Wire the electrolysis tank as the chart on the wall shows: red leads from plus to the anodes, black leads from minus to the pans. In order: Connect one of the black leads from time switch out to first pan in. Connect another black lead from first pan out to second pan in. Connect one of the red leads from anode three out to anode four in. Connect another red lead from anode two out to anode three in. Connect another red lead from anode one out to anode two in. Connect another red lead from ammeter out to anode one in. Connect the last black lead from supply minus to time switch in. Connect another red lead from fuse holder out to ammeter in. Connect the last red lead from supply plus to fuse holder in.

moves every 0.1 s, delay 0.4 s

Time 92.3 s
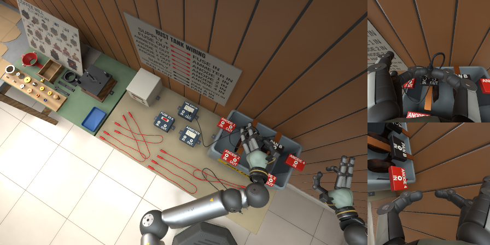C574 R637714263495541591530414540022t500479629i523603629m500519631r477600632e663714128 L578706294526537589591522464006t500514629i523423645m500491631r477422645e480702219

R507497495500499495500 L522516495501487492500
R500498498 L514513497500491494500
L505508498500495497500t500489493i500501500m500517488r500501501
Lt500493496m500512493
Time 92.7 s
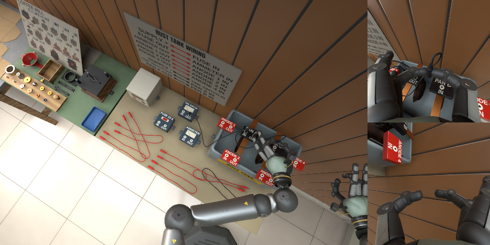C574 R649712257501541591508409541022t500479629i523603629m500519631r477600632e670707121 L593715292508536593599509488006t500514629i523422645m500491631r477422645e504694221

Lt500494497m500509495
hold
hold
hold
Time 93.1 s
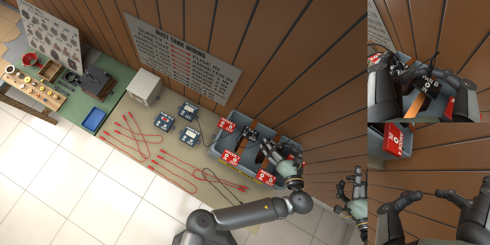C574 R650712256501541591505409541022t500479629i523603629m500519631r477600632e670706120 L599720291499535593600502500006t500514629i523423645m500491631r477422645e513694218

hold
R498499499 L497499500
hold
hold
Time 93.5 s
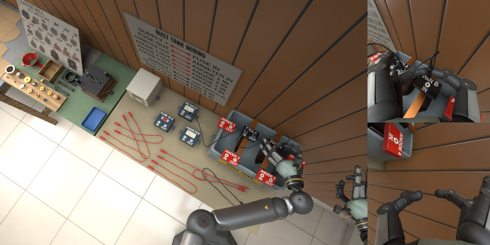C574 R650712256501541591505409541022t500479629i523603629m500519631r477600632e670706120 L599720291500536593600502500006t500515629i523423645m500491631r477423646e513694218

R498499499
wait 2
L498499499501498499500
L498499499502497499500
L499499499503496499500
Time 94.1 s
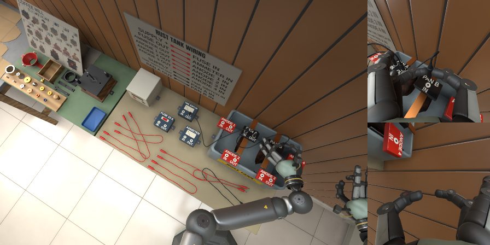C574 R650712256501541591505409541022t500479629i523603629m500519631r477600632e670706120 L598720291500536593600502500006t500515629i523423645m500491631r477423646e512694218

L499499499502496499500e513501494
hold
hold
hold
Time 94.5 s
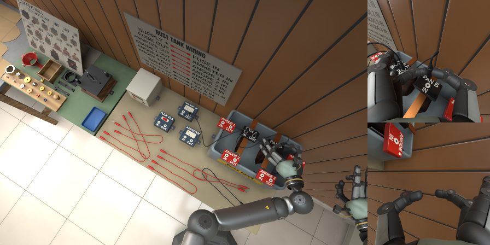C574 R650712256501541591505409541022t500479629i523603629m500519631r477600632e670706120 L598720291496533594600501504006t500515629i523423645m500491631r477423646e515693218

hold
hold
B499498500
B496490500
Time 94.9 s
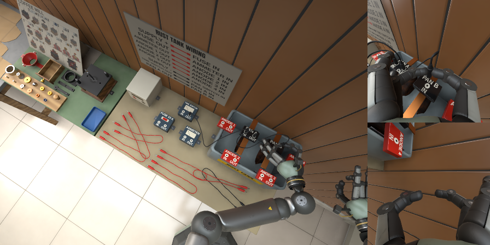C574 R650712256501541591505409541022t500479629i523603629m500519631r477600632e670706120 L598720291495533594600500505006t500515629i523423645m500491631r477423646e516694217

B492480499
B491475499
B493482499
hold
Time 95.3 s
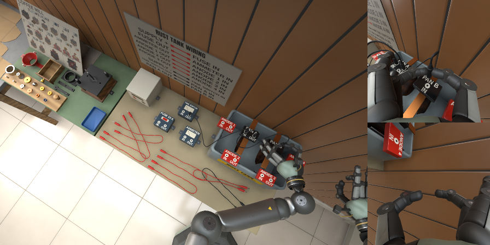C574 R650712256501541591505409541022t500479629i523603629m500519631r477600632e671706119 L599720291495533594600500505006t500515629i523423645m500491631r477423646e518694216

hold
hold
hold
hold
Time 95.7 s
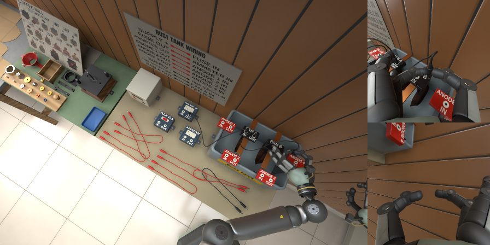C574 R660712249501541591506409540022t500479629i523603629m500519631r477600632e678706114 L609720284495532595600501505006t500515629i523423645m500491631r477423646e525694211

hold
hold
hold
hold
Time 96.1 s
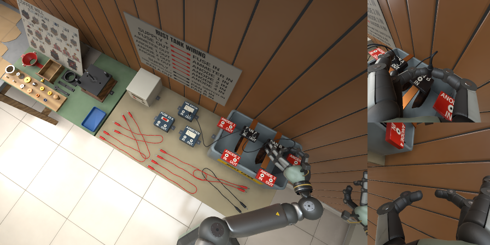C574 R657712251501541591505409541022t500479629i523603629m500519631r477600632e677706115 L605720286495533594600500505006t500515629i523423645m500491631r477423646e524694211

hold
L492494503
R500499498 L487491507501499500500
L481492512503495499500
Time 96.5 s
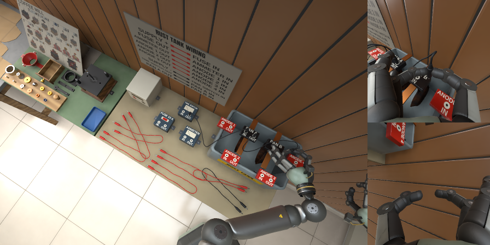C574 R658712251501541591505409541022t500479629i523603629m500519631r477600632e677707114 L606720286495533594600500505006t500515629i523423645m500491631r477423646e524694211

L480496513505491498500
L485503510506491497500
L493508503505493498500e517505490
L497506500
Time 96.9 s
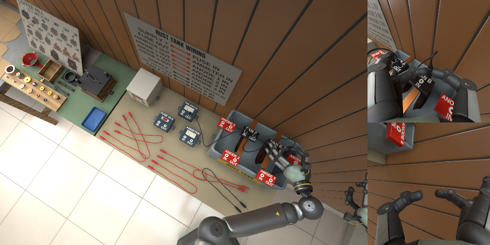C574 R658712250501541591505409541022t500479629i523603629m500519631r477600632e677706114 L601718289492531595600500508006t500515629i523423645m500491631r477423646e522692213

hold
hold
hold
hold
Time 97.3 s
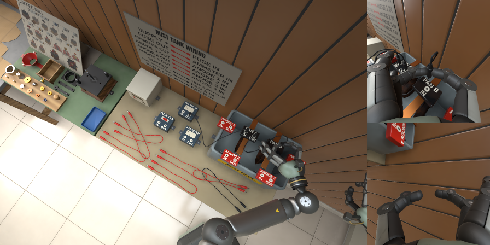C574 R658712251501541591505409541022t500479629i523603629m500519631r477600632e678707114 L598720292484525595598496518006t500515629i523423645m500491631r477423646e526693211

hold
L500512497497500501500t500491494i500499500m500513492r500499499
L500524495494500501500m500514491
L499522496495500501500t500490494m500515491
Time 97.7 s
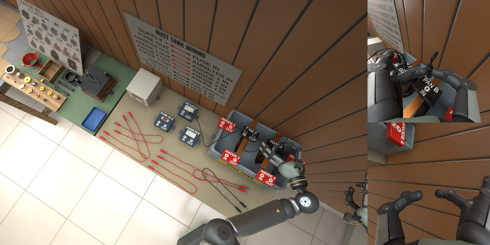C574 R658712251501541591505409541022t500479629i523603629m500519631r477600632e678707114 L597720292483525595598496518006t500515629i523423645m500491631r477423646e526693211

L499511498
L498504499
hold
hold
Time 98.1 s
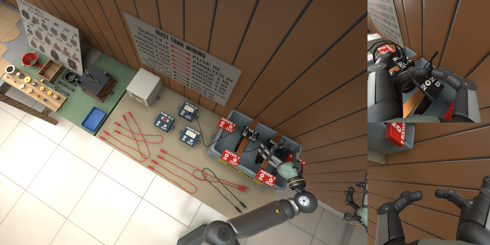C574 R658712251501541591505409541022t500479629i523603629m500519631r477600632e678707114 L598728291483531594598499518006t500514629i523422645m500491631r477422645e527697208

hold
L499500500500500501500
L499502500500500502500
L499505499
L498507499
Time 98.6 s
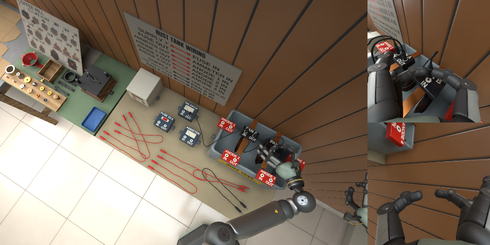C574 R658712251501541591505409541022t500479629i523603629m500519631r477600632e678707114 L598730291483531593598499518006t500514629i523422645m500491631r477422645e527697208

L498504499
Lt500489493m500517489
Lt500487492m500519487
Lt500486490m500522484
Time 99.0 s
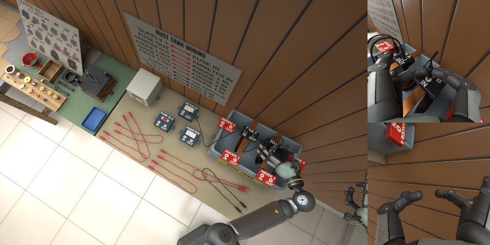C574 R658712251501541591505409541022t500479629i523603629m500519631r477600632e678707114 L598732291482531593598501518006t500514629i523422645m500491631r477422645e528698207

L498501499t500483488m500526480
L498503499501500499500t500482487m500528478
L498505498t500481486m500529476
L498507498501500499500
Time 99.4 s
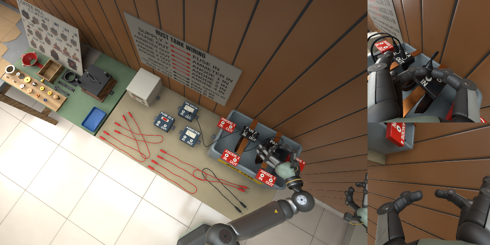C574 R658712250501541591505409541022t500479629i523603629m500519631r477600632e678707114 L598732291482531594598501518005t500514629i523422645m500491631r477422645e529699207

L498506499
L498507498
L497508498
hold
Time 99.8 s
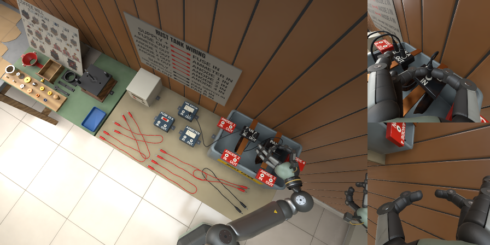C574 R658712250501541591505409541022t500479629i523603629m500519631r477600632e677707114 L598733291483529594598499518005t500514629i523422645m500491631r477422645e529699206

hold
hold
L498503498
hold
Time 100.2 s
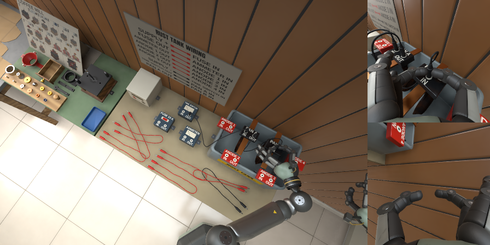C574 R658712250501541591505409541022t500479629i523603629m500519631r477600632e677707115 L598735291483529594598499518005t500514629i523422645m500491631r477422645e529700205

hold
L498501498
L499499499t500485490m500523482
L499498499t500495497m500509495
Lt500501500m500501500
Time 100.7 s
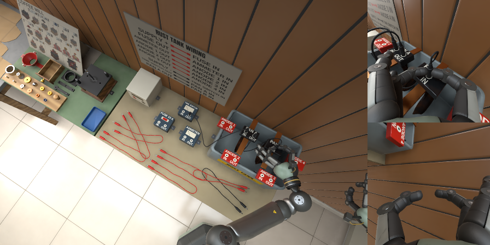C574 R658712250501541591505409541022t500479629i523603629m500519631r477600632e677707115 L598735291483529594598499518005t500514629i523422645m500491631r477422645e529700205

Lm500499500
L499499499t500501500
Lt500501500m500499500
Lt500504500m500497500
Lt500507500i500492496m500492499r500492496
Lt500507500i500486492m500489499r500486493
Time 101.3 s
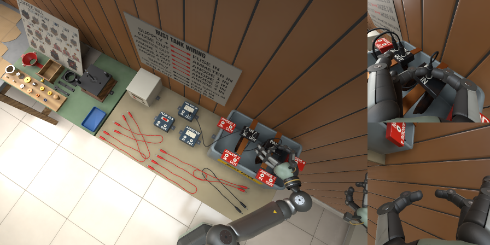C574 R658712250501541591505409541022t500479629i523603629m500519631r477600632e678707114 L598735291483530594598499518007t500515629i523422645m500490632r477422645e529700205

Lt500504500i500484491m500492499r500486492
Lt500501500i500487491m500497500r500484490
Li500488491r500488491
Li500495495m500501500r500491493
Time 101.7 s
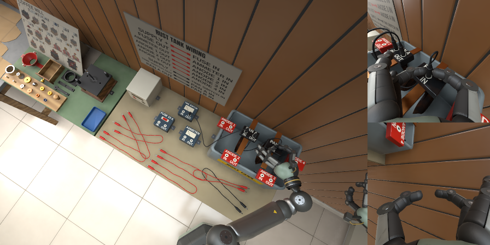C574 R658712251501541591505409541022t500479629i523603629m500519631r477600632e678707114 L598735291483530594598499518016t500519629i523419644m500485631r477419643e529700205

Li500496497r500496496
Li500496497
hold
Li500496496r500498498
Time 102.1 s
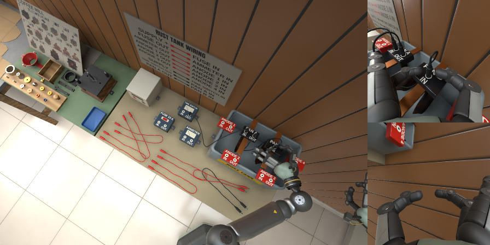C574 R658712251501541591505409541022t500479629i523603629m500519631r477600632e678707114 L598735291483530594598499518023t500521629i523404635m500480631r477401632e529700205

L498498498i500497497
L499497493
L500495488i500498498r500495496
L502491482
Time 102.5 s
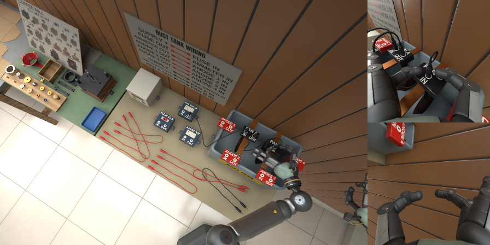C574 R658712251501541591505409541022t500479629i523603629m500519631r477600632e678707114 L598735291483530594598499518023t500521629i523400632m500480631r477402633e529700205

L500487478
L490479472498499502500
L477474470496499503500r500498498
L464480471495499505500e468468527
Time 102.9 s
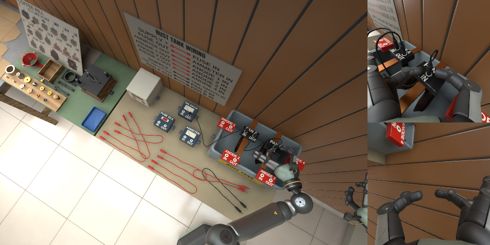C574 R658712251501541591505409541022t500479629i523603629m500519631r477600632e678707114 L598734288483530594598499518023t500521629i523398629m500480631r477402633e529699207

L454491474493499506500e463473523
L449501476492499507500r500498498
L450509477492499507500r500497497
L451514478492499507500
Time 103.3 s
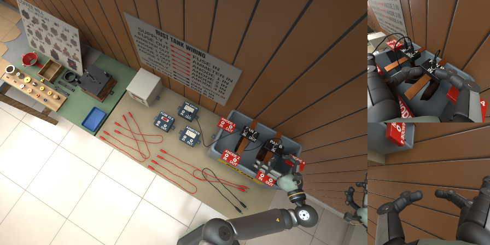C574 R658712250501541591505409541022t500479629i523603629m500519631r477600632e677707114 L593725276482533593598503518023t500521629i523397629m500480631r477399631e520687216

L452518480492499507500
L454522482492500507500
L455525482491500506500
L456527483491500506500
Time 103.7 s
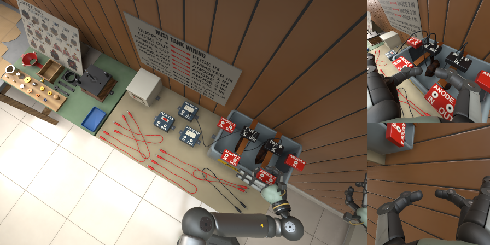C574 R657712251501541591505409541022t500479629i523603629m500519631r477600632e677706114 L573727266479541589598514517023t500521629i523397629m500480631r477400631e504680222

L458529484492500506500
L460532485492501506500
L461534485492501506500
L463534486492501505500e468521488
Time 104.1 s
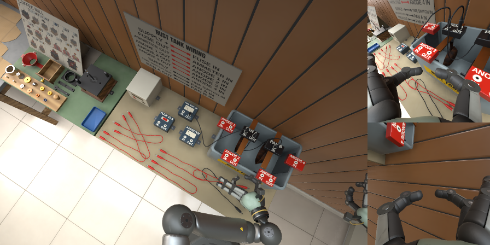C574 R658712251501541591505409541022t500479629i523603629m500519631r477600632e677706114 L554737258475550583596525514023t500521629i523397629m500480631r477399631e489681223

L465534487492501505500
L472529489493501504500
L481521492495501503500
L490511496
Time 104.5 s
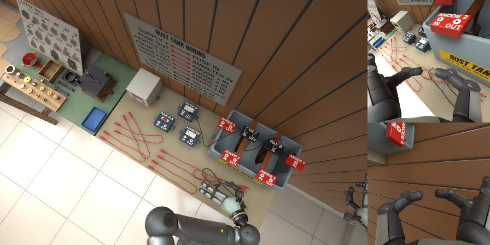C574 R658712251501541591505409541022t500479629i523603629m500519631r477600632e677706114 L537752251472557577593535509023t500521629i523397629m500480631r477399631e476688219

hold
hold
hold
hold
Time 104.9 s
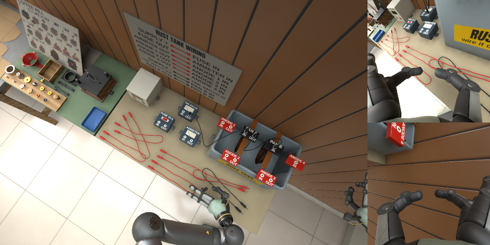C574 R657712251501541591505409541022t500479629i523603629m500519631r477600632e677706114 L527763247470562572591541504023t500521629i523397629m500480631r477399631e469693215

B499506497
B498517491
B497529485
B496539480
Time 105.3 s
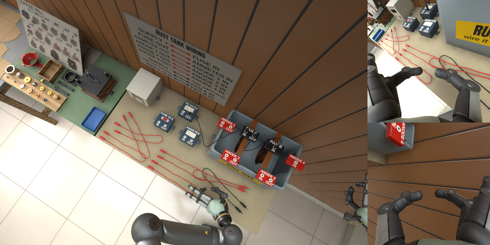C574 R658712251501541591505409541022t500479629i523603629m500519631r477600632e677706114 L527763247469562572591541504023t500521629i523397629m500480631r477399631e469693215

B495550475
B495556471
B495562468
B495564467
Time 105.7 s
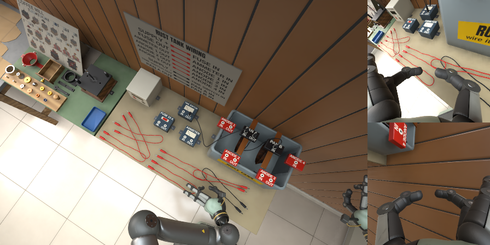C574 R653712247505541591507409540022t500479629i523603629m500519631r477600632e666707111 L522763250472562574591541500023t500521629i523397629m500480631r477399631e462693220

B495566466
B495563468
B495559470
B495554472
